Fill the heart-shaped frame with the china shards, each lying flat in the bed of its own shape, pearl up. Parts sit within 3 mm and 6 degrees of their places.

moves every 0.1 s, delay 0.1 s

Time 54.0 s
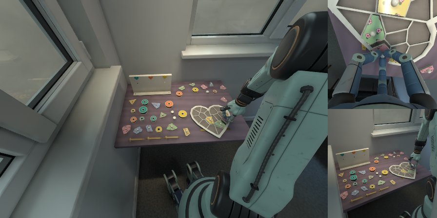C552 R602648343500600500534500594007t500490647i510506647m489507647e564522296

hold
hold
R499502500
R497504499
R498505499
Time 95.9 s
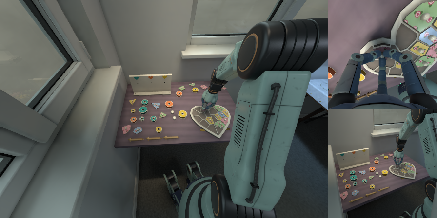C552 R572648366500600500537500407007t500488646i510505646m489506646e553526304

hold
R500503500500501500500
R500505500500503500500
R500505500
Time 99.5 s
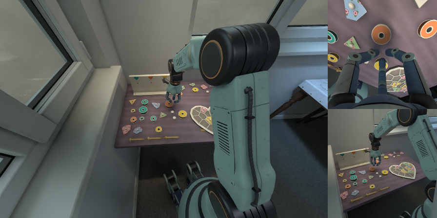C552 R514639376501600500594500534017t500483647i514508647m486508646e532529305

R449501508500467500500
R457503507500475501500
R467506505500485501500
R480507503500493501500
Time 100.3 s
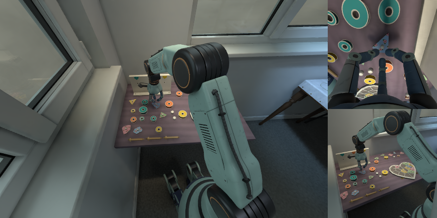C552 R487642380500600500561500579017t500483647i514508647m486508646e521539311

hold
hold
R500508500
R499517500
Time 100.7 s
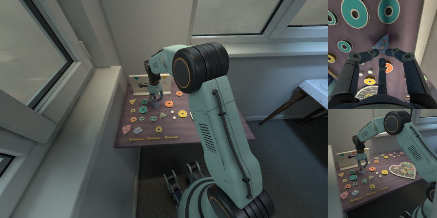C552 R488643380500600500561500579017t500483647i514508647m486508646e521539311

R499522500
R500522500
R500517499
R500513499
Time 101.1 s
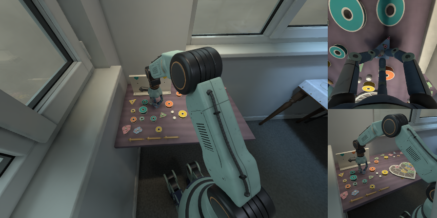C552 R487652380500600500561500579017t500483647i514508647m486508646e519542313

hold
hold
Rt500504500i496498500m503498500
hold
Rt500505500i496498500
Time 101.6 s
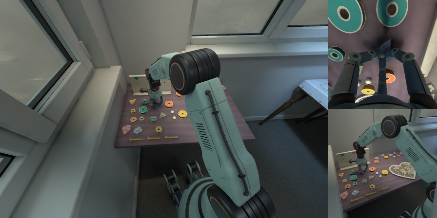C552 R487654380500600500561500579015t500484646i514508646m486508646e519543314

Rt500504500i496498500m504498500
Rt500504500i501500500m499501500
R500502500t500502499i496498498m503498498
Rt500505497i492495496m508496496
R501502501t500506496i490494494m510494494
R501500501m509495495
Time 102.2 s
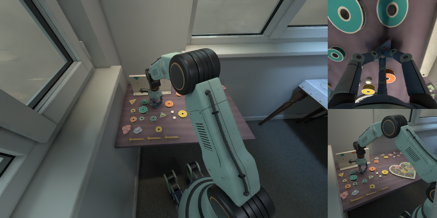C552 R487654380500600500561500579008t500489646i510506646m489506646e519543314

R501491500
R503480499500498500500
R513472493500489500500
R526471485500479500500
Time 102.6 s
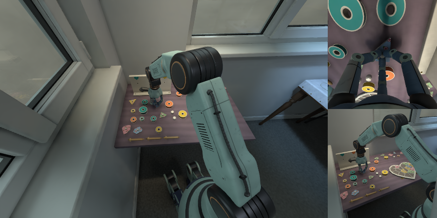C552 R489648379500600500559500581007t500489646i510505646m489506646e521539311

R538481479500471500500
R546492475500465499500
R548499474500461499500
R548500474500459499500
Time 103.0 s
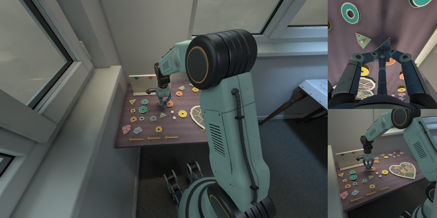C552 R503642371500600500524500597007t500489646i510505646m489506646e528529304

R549500474500457499500
R548500474500455499500
R549500473499453499500
R549500474499453499500
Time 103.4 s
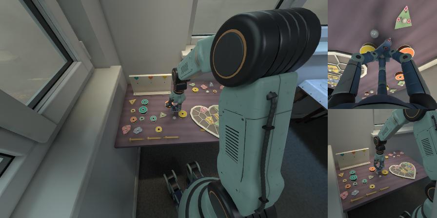C552 R524642359500600501461499592007t500489646i510505646m489506646e537521295

R549500474500454499500
R548500474500455499500
R549500474500455499500
R550501473499457499500
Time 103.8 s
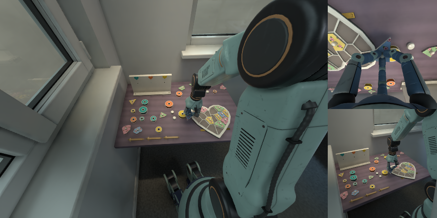C552 R545641348499600501411499547007t500489646i510505646m489506646e543516287

R548500474500461499500
R548500474500464499500i491496496
R543502477500470498500
R536506481499477498500
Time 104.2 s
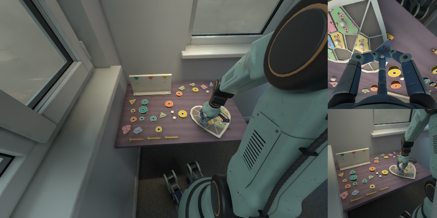C552 R565642336499600501401499489007t500489646i510505646m489506646e548513281

R525510488499486499500
R514513494500494499500
R506511498500498499500
R502507499
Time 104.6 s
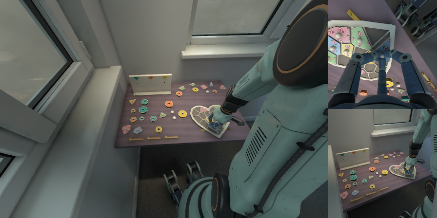C552 R577645329500600500406500466007t500489646i510506646m489506646e551513283

R500505500
R499503500
R500502500
R500501500
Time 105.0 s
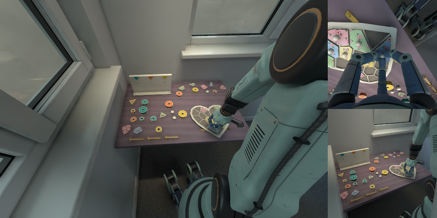C552 R577648329500600500406500466007t500489646i510506646m489506646e552514285

hold
hold
R500502500496499499500
R501504500493499497500
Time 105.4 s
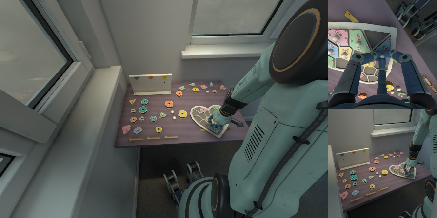C552 R577649329501600498406500465007t500489646i510506646m489506646e552515286

R500505501
R500505500
R500504499
R500504500
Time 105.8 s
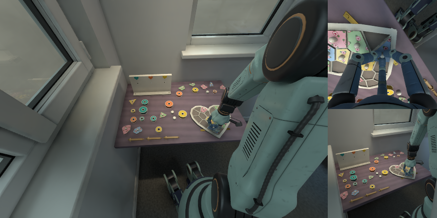C552 R577651329503600494406501465007t500489646i509506646m489506646e553516289

R500504500
R500505500
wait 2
R500501500500502501500
R500499500500503501500t500505498i491497495m509495495
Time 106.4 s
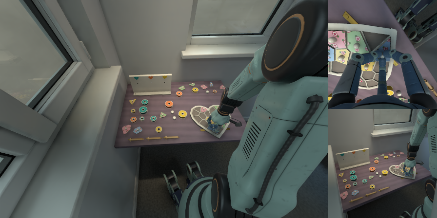C552 R577651329503600494406501465007t500489645i509506646m489507646e553516289

R500499500500503500500
R500501500
R500503501500500500500
R500504501
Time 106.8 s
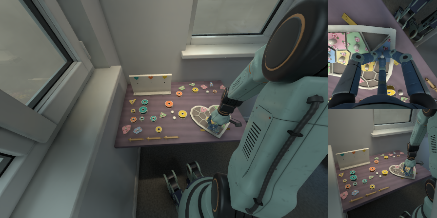C552 R577651329503600493405501469007t500489646i509506646m489506646e553517289

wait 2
Rt500504498i492497496m506497497
Rt500501499i497499499m502499499
Rt500499500i501501500m499501500
R499501500t500497500i503502500m497502500
hold
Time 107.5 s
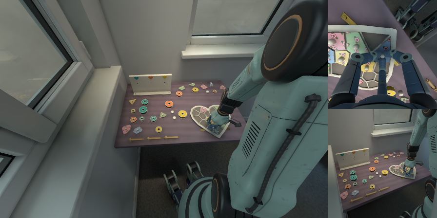C552 R577651329503600494405501468009t500488646i511507646m488507645e553517290

hold
hold
R500500500t500498501
R500497500
R500489500
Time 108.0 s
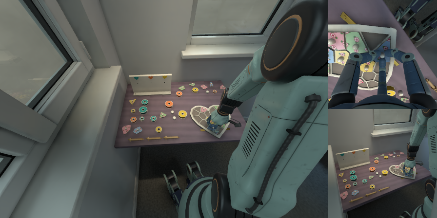C552 R577651329503600493405500468014t500486646i513508646m487508645e553516289

R497480500t500499500i501500500m500500501
R485474499500498501500t500499500m500500501
R471474499500496501500t500498500m500500501
R458482499500494501500
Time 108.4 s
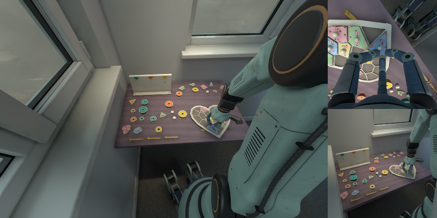C552 R572642329502600494406500466015t500485646i514508646m486508646e550513283

R450493500500494501500i501501501
R447499500500494501500m499500500
R446501499501493501500
R446501499501492502500
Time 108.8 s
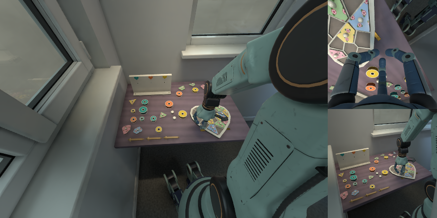C552 R551639329503600494409500458017t500483646i514509647m486508646e545511276

R446500499501492502500
R446500500501492502500
R445500499501492502500
R445501499500491502500
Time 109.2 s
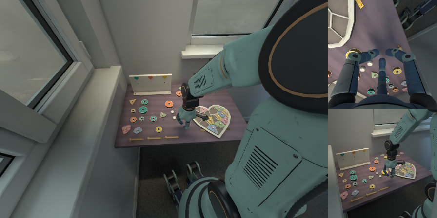C552 R528639329502600497415500447018t500483646i515509647m485508646e541511275

R445501499500491502500
R445501499501492502500
R445500499501492502500
R445501500501492501500
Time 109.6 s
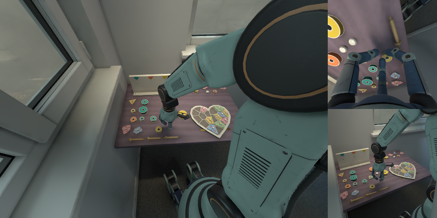C552 R502639329501600498424500435018t500483646i515509647m485508646e534514279

R445501500501492501500
R445501499501493502500
R446500499500493502500
R449500499500494501500
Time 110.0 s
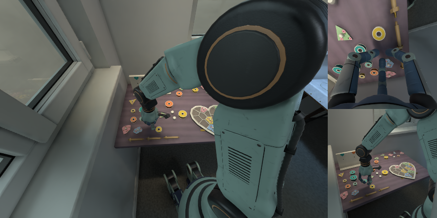C552 R481639329501600499430500428018t500483646i515509647m485508646e526517283

R453502500501495501500
R463504500501497501500
R474506499
R487506500500499501500
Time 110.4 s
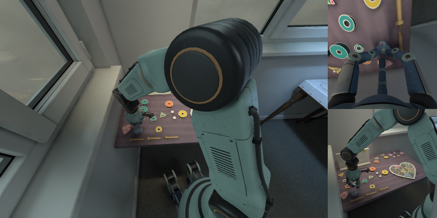C552 R462641329501600500435501424018t500483646i515509647m485508646e515523287

R496506500
hold
R500502500
hold
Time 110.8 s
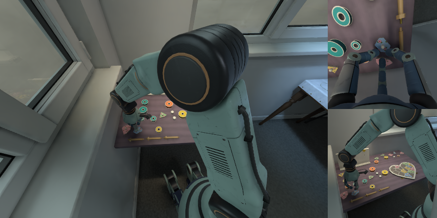C552 R460642329500600500436500424018t500483646i515509647m485508646e514524288

hold
hold
R501508499
R501516499
R500521500
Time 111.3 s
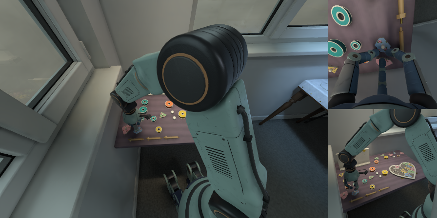C552 R460644329500600500436500424018t500483646i515509647m485508646e513525289

R500521500
R500518500
R500512500
hold
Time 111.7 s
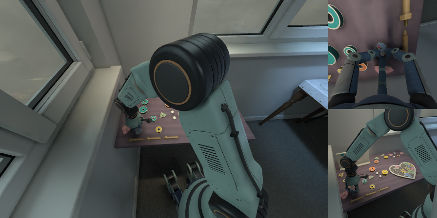C552 R460652329500600500436500424018t500483646i515509647m485508646e510528291

R500502500
hold
R500501500i501500500
Rt500504500i496497500m504498500
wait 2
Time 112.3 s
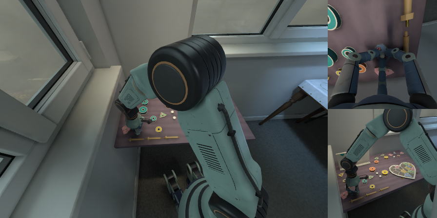C552 R461654329500600500436500424014t500485646i513507646m487507646e509529292

Rt500504500i496498500m504498500
Ri501500500m500501500
Rt500499500i499500500m501500500
Rt500502498i495497497m505497497
Rt500505497i490494495m509494495
R500500500t500507497m510494495
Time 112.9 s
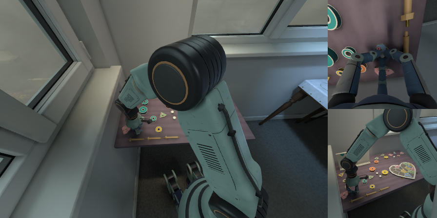C552 R461654329500600500436500424009t500488646i510506646m489506646e509529292

R500491500
R503481501500501500500m509496495
R514473503500506500500
R526472507500511500500
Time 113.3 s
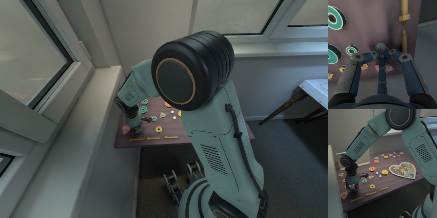C552 R463647330500600500433500426007t500488646i510505646m489506646e513525289

R539480510500516500500
R547492512500518500500
R551499513500520500500
R553500513499522499500
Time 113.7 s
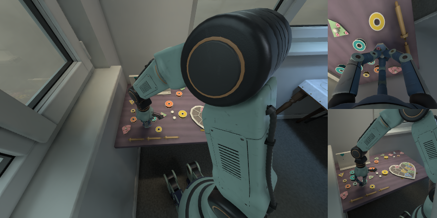C552 R479642334499600500418500443007t500488646i510505646m489506646e522520287

R552500513499523499500
R551500512500524499500
R551500512500525499500
R551500513500525499500
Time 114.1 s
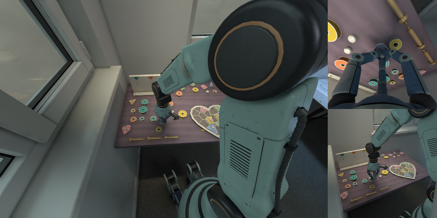C552 R502642339499600500403499475007t500488646i510505646m489506646e531517285

R551500513500525499500
R552500512500525499500
R552500513500525499500
R551500513500524499500
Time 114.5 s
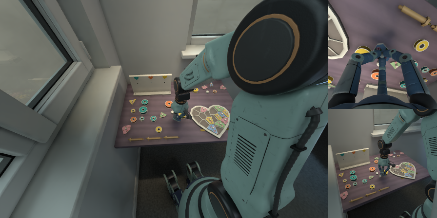C552 R528642344499600500402500518007t500488646i510505646m489506646e539515286

R552500513500523499500
R552500513501522499500
R552500513501520499500
R550501512500518499500
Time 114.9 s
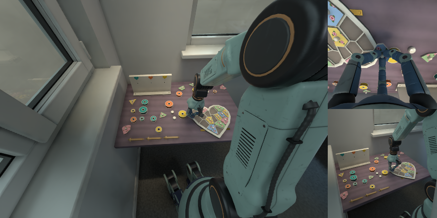C552 R550641350500600500413500549007t500488646i510505646m489506646e545516289

R544503511500515500500
R538506510500512499500
R524510506500507499500
R513513503
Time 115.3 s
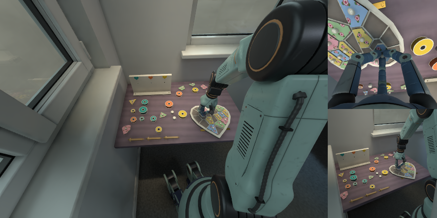C552 R566644353499600500423500564007t500488646i510505646m489506646e550519294

R505511502
R501507501
R500504500
R500503499
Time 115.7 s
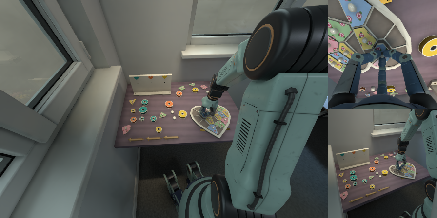C552 R568648354500600500423500564007t500488646i510505646m489506646e551521297

hold
R500501500
hold
hold
hold
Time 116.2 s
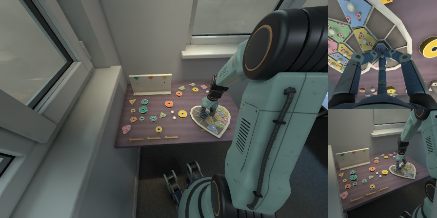C552 R568648354500600500423500564007t500488646i510505646m489506646e551521297

R499502499
R499504499
R499505499i490496495m509496496
R499505500
R500504500
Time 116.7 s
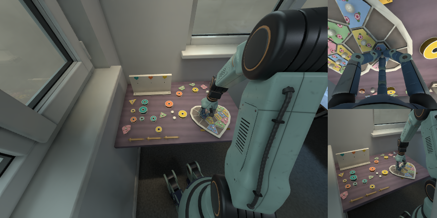C552 R567650353500600500423500564007t500488646i510505646m489506646e551522298

R500504500
R500503500
R500502500
R500502500
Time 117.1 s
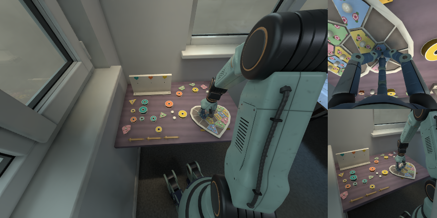C552 R567651353500600500423500564007t500489646i509506646m489506646e551522299

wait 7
Rt500503498i495497497m505498497
R500501500t500501500i499500500m501500500
Rt500498500i502501500m498501500
Rt500496500i503502500m497502500
hold
Rt500498500
hold
R500499500i502501501m498501501
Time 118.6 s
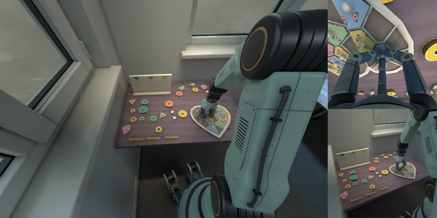C552 R567651353500600500423500564013t500485646i512507646m487507646e551522299

R500494500
R499485500500501500500i502501500
R493477500500507500500t500499501
R480473500500519500500i501501500
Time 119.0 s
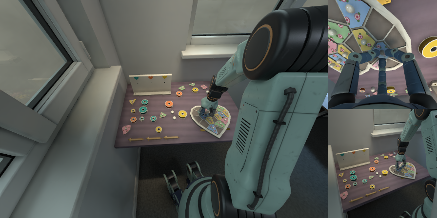C552 R567647353500600500424500565016t500485646i514508646m485508647e551521297

R466476502500530500500
R455487502500539500500t500499500
R449496503500545501500
R448500503500548501500
